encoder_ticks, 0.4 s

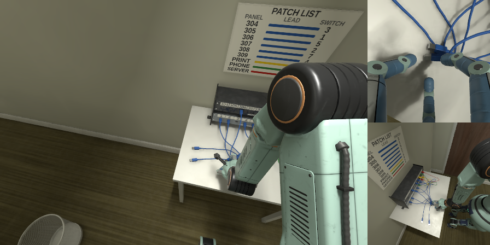R joints -16 37 142 19 -42 60, 388 77 41, 56 -3 -83, 36 -89 28, 44, tips 0 -30 147, 26 15 146, -26 15 147. Torso joints 266. Base. Camera 47 226 758, 61 13 -78, 21 -98 0
1863,2473,3661,2266,1573,2735,44,0,-30,147,26,15,146,-26,15,147,266,0,0,2048

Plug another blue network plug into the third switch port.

1898,2506,3608,2236,1591,2728,44,0,-31,147,26,15,146,-26,15,147,266,0,0,2048
